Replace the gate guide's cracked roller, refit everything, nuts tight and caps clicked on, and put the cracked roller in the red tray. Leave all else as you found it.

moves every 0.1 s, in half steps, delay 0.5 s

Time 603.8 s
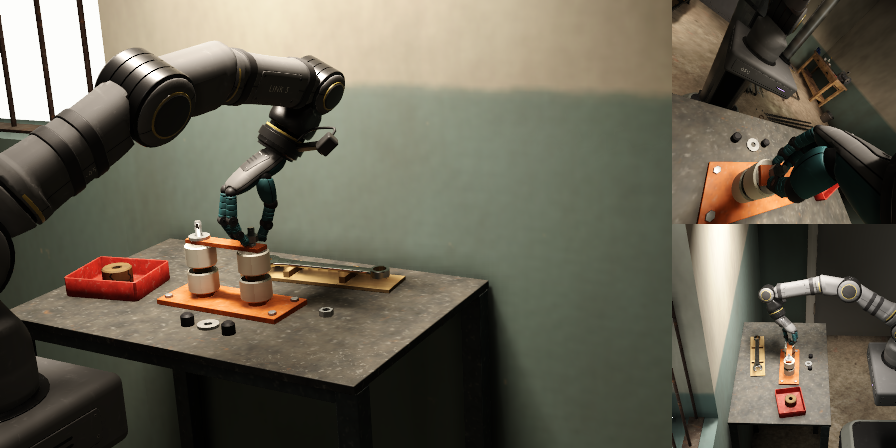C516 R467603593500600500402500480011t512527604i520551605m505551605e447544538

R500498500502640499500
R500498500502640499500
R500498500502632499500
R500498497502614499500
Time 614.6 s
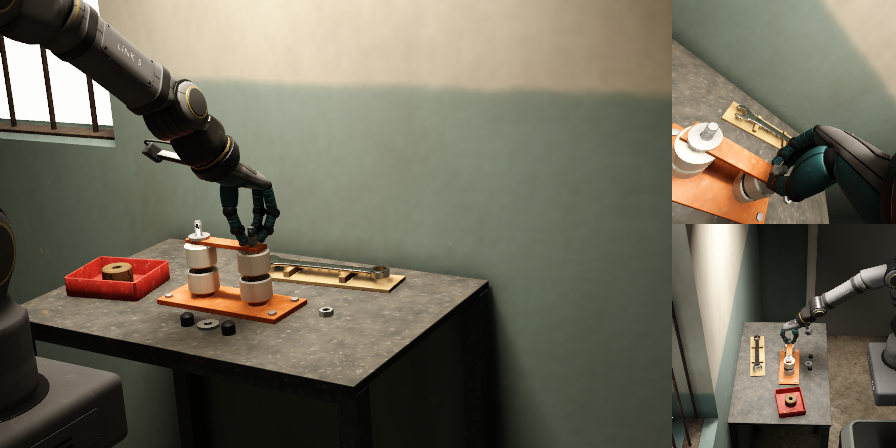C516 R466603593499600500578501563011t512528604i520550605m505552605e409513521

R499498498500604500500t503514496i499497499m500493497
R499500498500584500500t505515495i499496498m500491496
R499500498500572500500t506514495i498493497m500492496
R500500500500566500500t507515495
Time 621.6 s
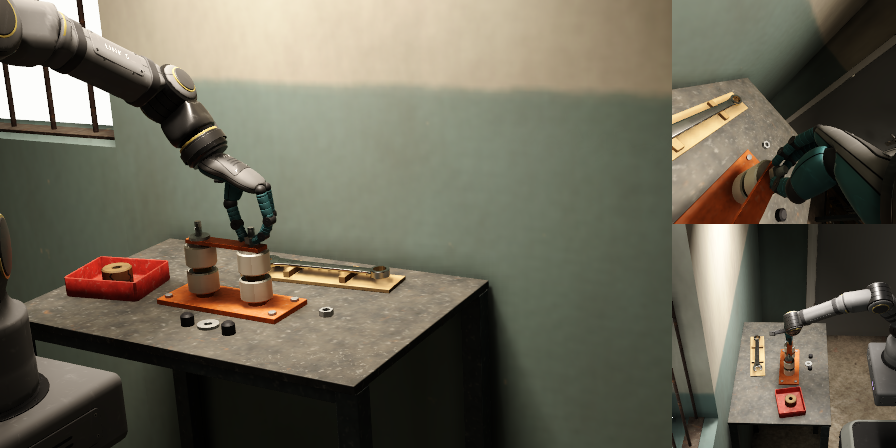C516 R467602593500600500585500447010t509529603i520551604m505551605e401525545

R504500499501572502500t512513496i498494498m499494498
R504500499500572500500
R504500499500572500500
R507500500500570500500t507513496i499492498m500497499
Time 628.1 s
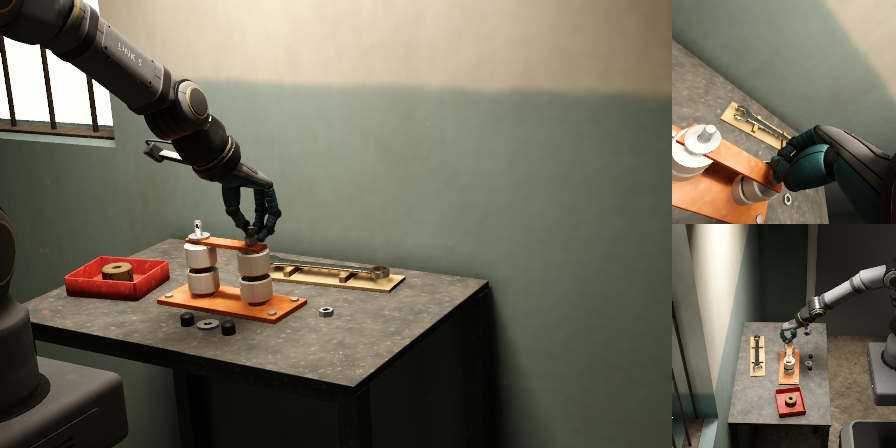C516 R467603593500600499571501571000t524545598i520549604m504548604e409513521

R501496494502382503500t492501500
R501498494502368503500t493499501i499489497m499493497
R502498493502362503500t492498502m499494497
R504498492501360504500t492496503i499491498m500496498
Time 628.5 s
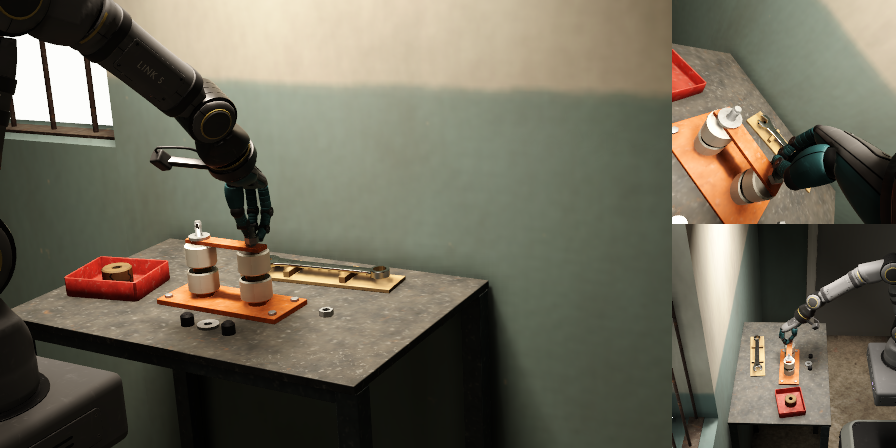C516 R467603593501600498529501596000t523547597i519552605m505547604e420513516

R507500492500360503500t491481507i500498500m501502501
R508502494500362503500t489479507m501503502
R511502495498362501500t488477506
R512504496498362501500t486474506
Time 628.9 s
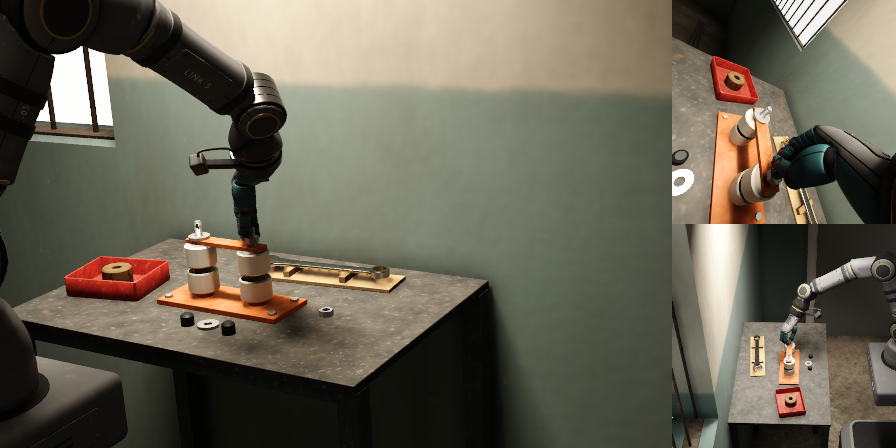C516 R466602594502600499470501595000t523547598i520551605m505546604e429517517

R514506499498362501500t484472505m500500499
R512508503498362501500t483471504
R511508505498370501500t481469504
R510508507498406501500t479467504
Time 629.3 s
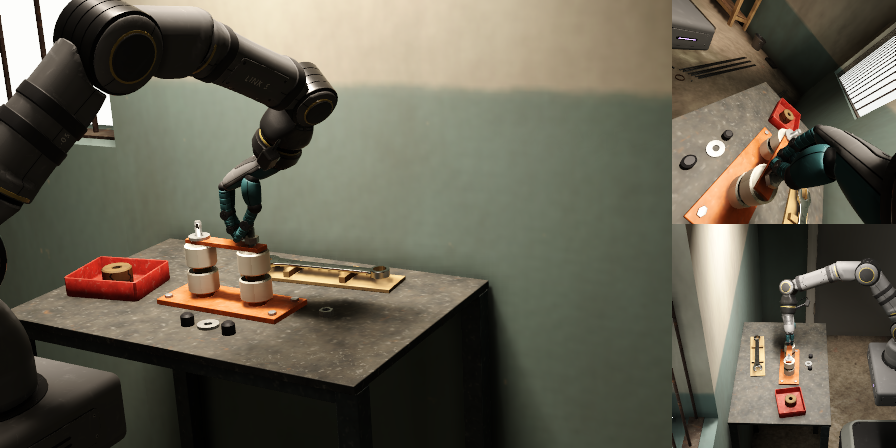C516 R465602593501600501411500545000t521543600i520551606m505548605e443529524

Rt479464504
Rt479462504
Rt479461502m500499500
hold
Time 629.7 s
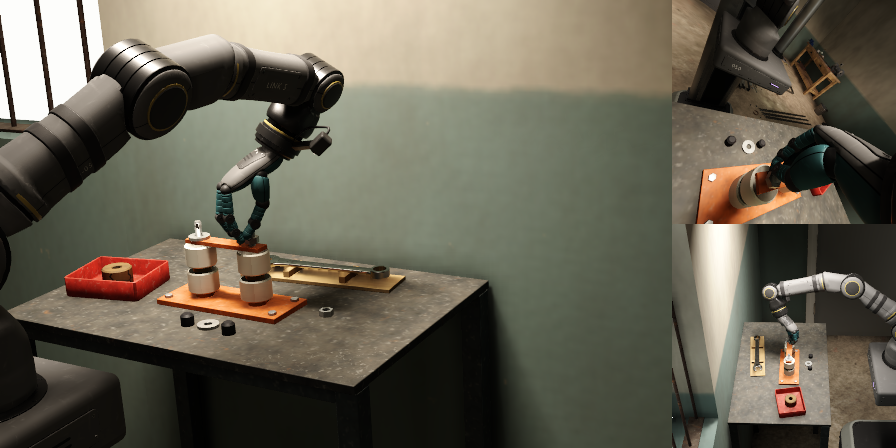C516 R466601592500600501405500469000t519542600i520550606m505549605e447543537

R501512504t505508501m499497501
Rt514515501i500506499m499505500
Rt515514501i500509499m499510500
Rt509506499i500510499m500512500
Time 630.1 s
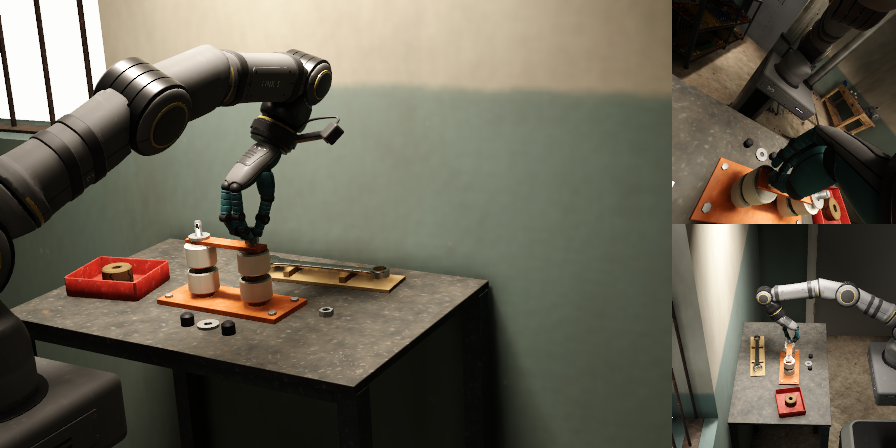C516 R467601592500600501419500441015t507521605i520549606m506550605e445549544

R502498499500500500500i500505500m500506500
Ri500501500m501501500
hold
Ri500499500
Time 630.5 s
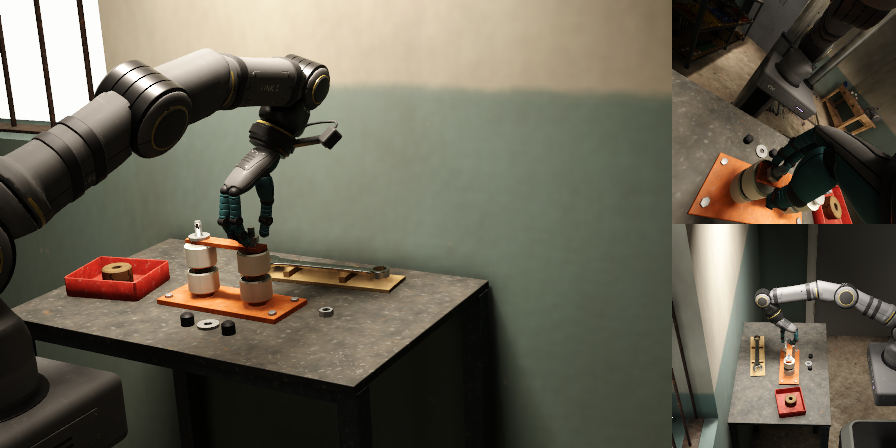C516 R467602593500600500419500441023t507517606i520553606m505552605e445550545

Ri500499500
R502500499500524500500
R502500499500566500500
R502500499500608500500
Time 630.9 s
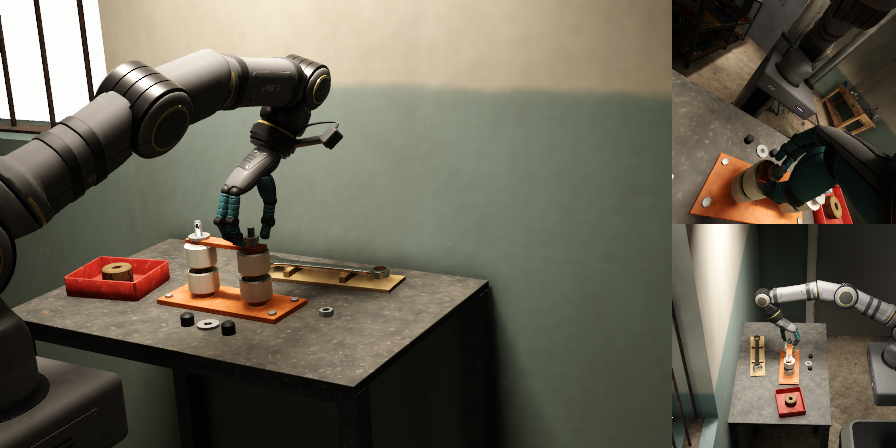C516 R467602593500600500419500441027t513520605i520560605m505560606e445550545

R500498497500632500500
R499498498501640502500
R499498498501642502500
R500498500501642502500
R500498500501642502500
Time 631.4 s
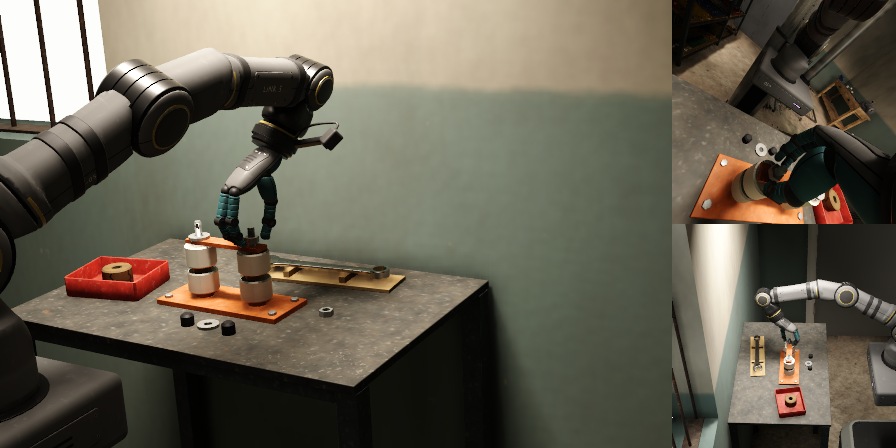C516 R467603593500600500410500457026t513520605i520559605m506559606e447547540

R502498499500642500500
R502500499500642500500
R502500499502640499500
R502500499502640499500
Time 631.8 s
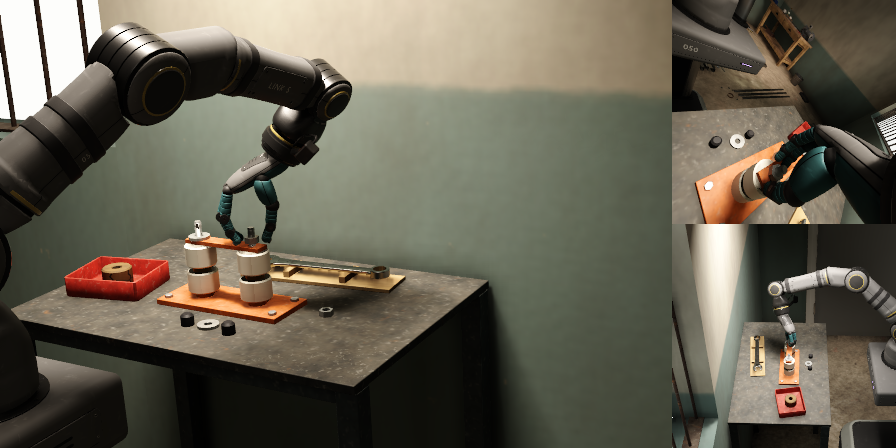C516 R467603593500600500406500533026t513520605i520559605m506559606e446532526

R502500499502630499500
R503500498500610500500
R502498499502592499500
R501498502502580499500
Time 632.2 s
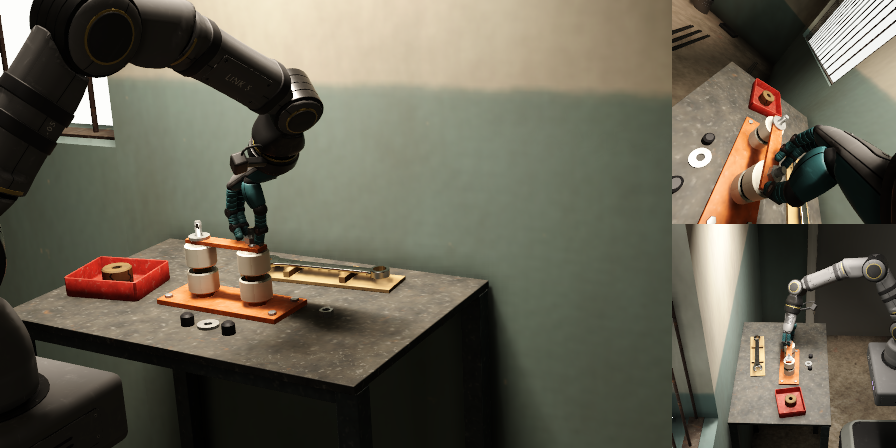C516 R467602593500600499450501586026t513520605i520559605m506559606e437522518

R500498503502576499500
R500498503503574500500
R500498503501572502500
R501498502500574500500
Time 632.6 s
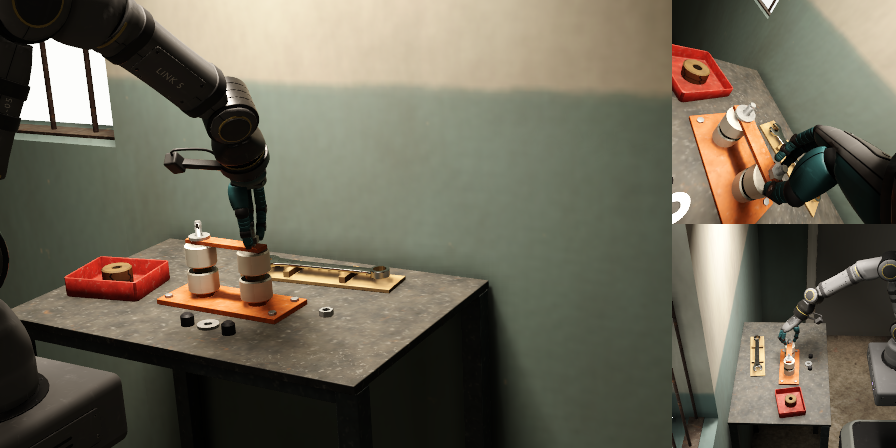C516 R467603592500600499522501598026t513520605i520559605m506559606e422514516

R501498502500592500500
R504498502499616498500
R504496502500634497500
R504496502499642496500
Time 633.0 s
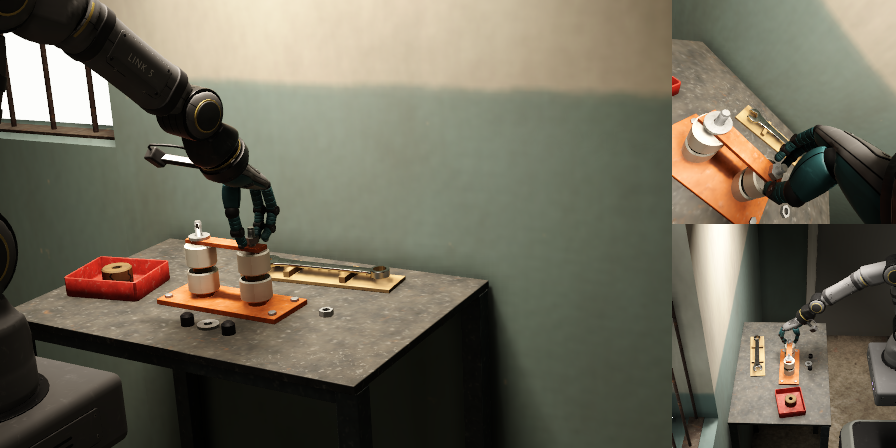C516 R467603592500600499562501579026t513520605i520559605m506559606e413512518

R501498502500642497500
R500500500499642498500
R500502500500642500500
R500502500498640501500
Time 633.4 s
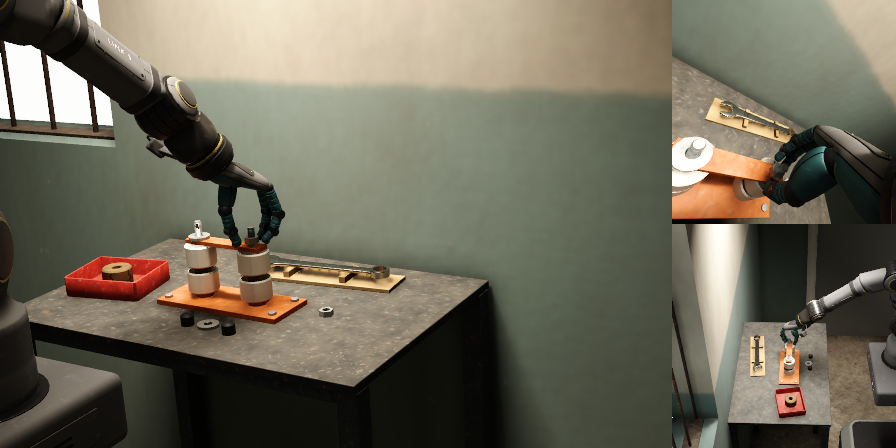C516 R466603592498600500591502541026t513520605i520559605m506559606e406514525

R497504500500640503500
R499502498500640503500
R499502498501640502500
R502500499500636500500
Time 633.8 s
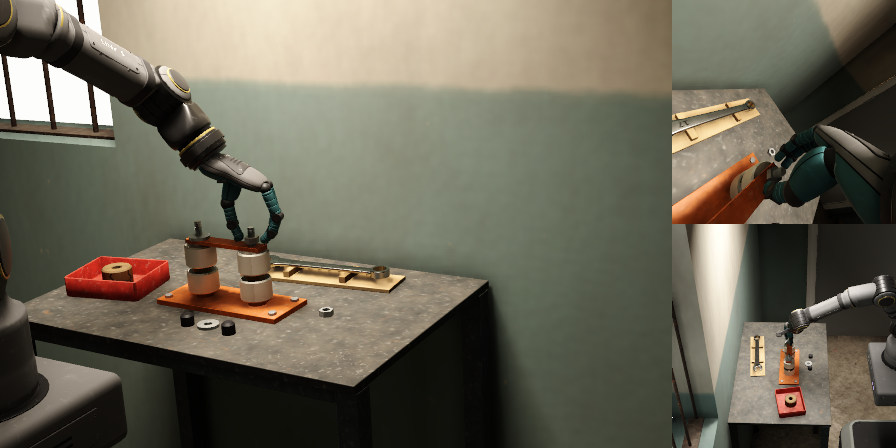C516 R467602593500600500588500453026t513520605i520559605m506559606e402525545

R500500497498600501500
hold
R500498497500520503500
hold
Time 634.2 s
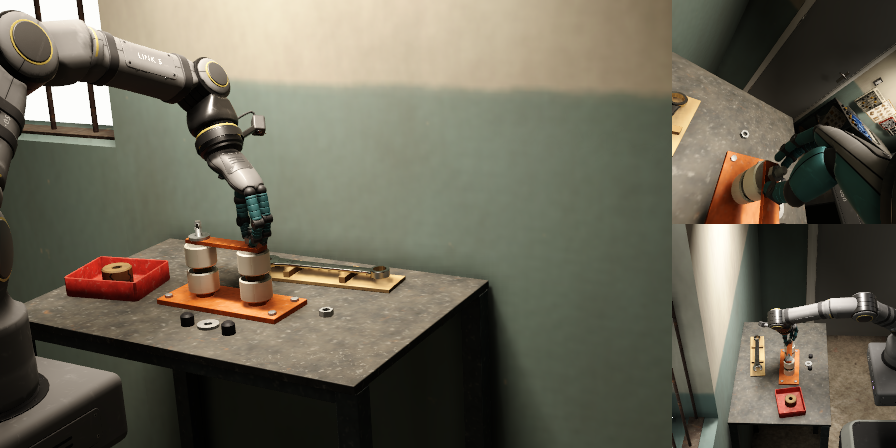C516 R467602593500600500537500407026t513520605i520559605m506559606e409536555

hold
hold
Rt500505500i500496500m500494500
Rt500510500i500490500m500489500
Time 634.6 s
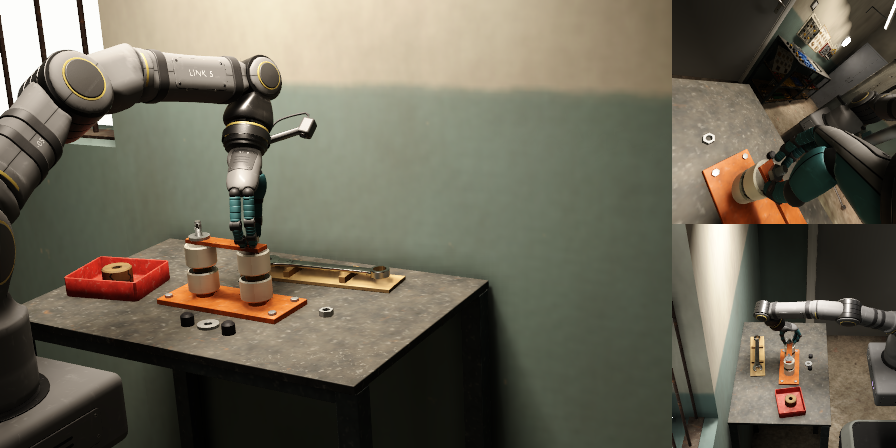C516 R467603593500600500476500403026t513520605i520559605m506559606e421548559

Rt500504499i500499500m500498499
Rt501510497i499496499m499496498
Rt502517493i499495497m499495496
Rt503523491i499490497m499491496
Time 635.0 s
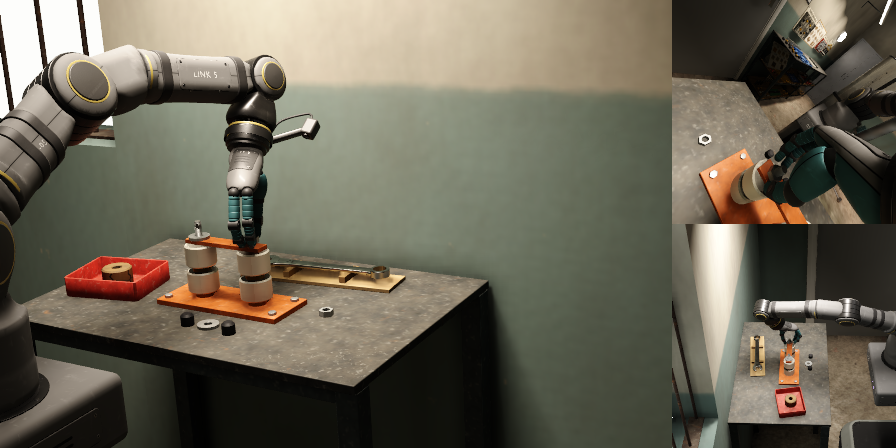C516 R467603593500600500474500403026t513520605i520559605m506559606e421548559

Rt502521492
Rt502521492m500492497
R500498497500484500500
R500498497502450499500
